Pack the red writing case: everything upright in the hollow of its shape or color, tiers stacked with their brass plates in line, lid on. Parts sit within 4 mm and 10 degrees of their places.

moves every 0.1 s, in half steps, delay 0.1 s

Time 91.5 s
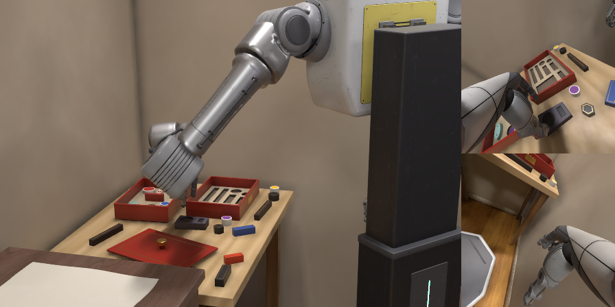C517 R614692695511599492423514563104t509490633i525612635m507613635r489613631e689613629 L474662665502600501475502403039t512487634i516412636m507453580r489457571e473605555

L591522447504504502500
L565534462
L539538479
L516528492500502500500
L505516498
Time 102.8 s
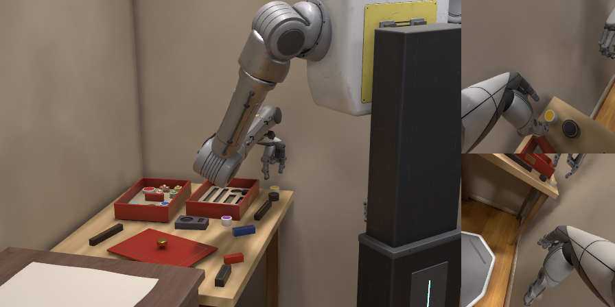C517 R614693696511599492423514563104t509490633i525612635m507613635r489613631e689612629 L532667733502600502435503424033t513484634i516415636m507453580r489457571e490625631

L500516500
L499508497
L501502498502500501500
hold
hold
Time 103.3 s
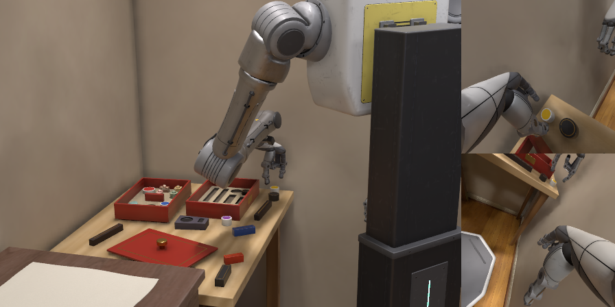C517 R614692696511599492423514563104t509490633i525612635m507613635r489613631e689612629 L532670733502600502435503425033t513484634i516415636m507453580r489457571e491625631

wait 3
L499506497t500498500i500504500
L499514497t501496500i500506500
L499526497i500506500
L498536499498500499500t501496500i500507500
L498532499t501497500i500507500
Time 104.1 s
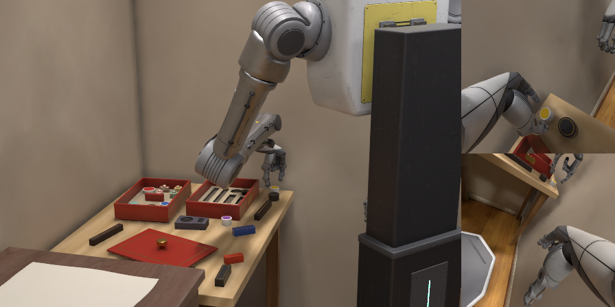C517 R614692696511599492423514563104t509490633i525612635m507613635r489613631e689612629 L532674733502600502435503424027t514480634i516421636m507453580r489457571e492626631

L501520498t501496500i500507500
Lt501496500i500507499
Lt501496500i500507499
L499498497t501496500i500506500
Lt501496500
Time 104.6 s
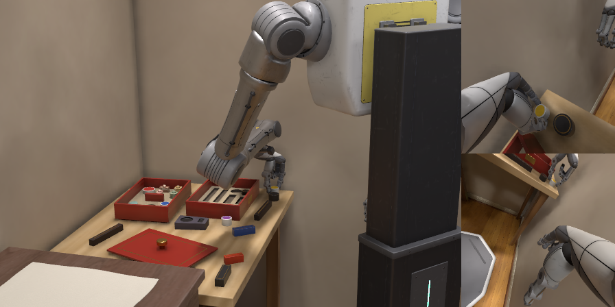C517 R614692696511599492423513563104t509490633i525612635m507613635r489613631e689612629 L532678733502600502434503424017t514475634i516431635m507453580r489457571e492626631

Lt500497499i500502499
Lt500493498i501507497m500500498r500500498
Lt501489497i502511496m500500496r500500497
Lt501489498r500500497
L501496498t500488498m500500497r500500497
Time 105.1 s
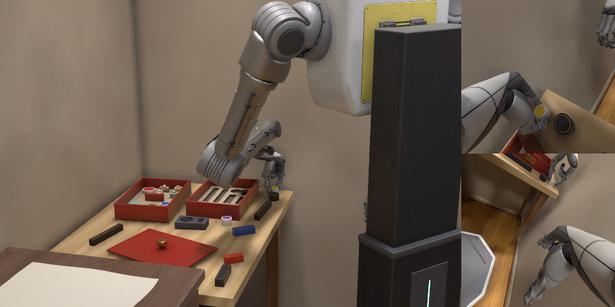C517 R614693696511599492423514563104t509490633i525612635m507613635r489613631e689612629 L532678733502600502435503424015t515474634i517432635m507453577r489457569e492626631

L501488498t501489498m500500497r500500497
L501474498t501489498m500500497r500500497
L499448497t501489498m500500497r500500497
L497424497t501489498m500500497r500499497
L487422495t501489498m500500497r500499497e481492505
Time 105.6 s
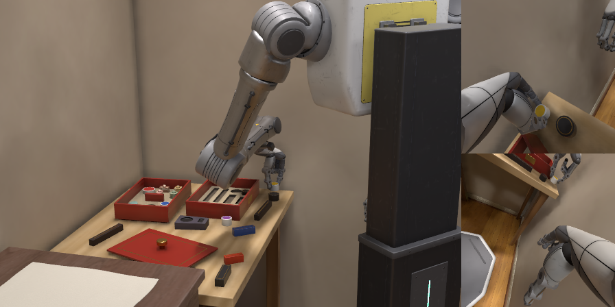C517 R614693696511599492423514563104t509490633i525612635m507613635r489613631e689612629 L532671733502600502435503424015t515473634i517432635m507453573r489457565e490625631

L474438489t501489497m500500497r500499497
L445466477t501489497m500500497r500499498
L415486465t501489497m500499498
L391498455t501489498m500499498r500498499
L377498451
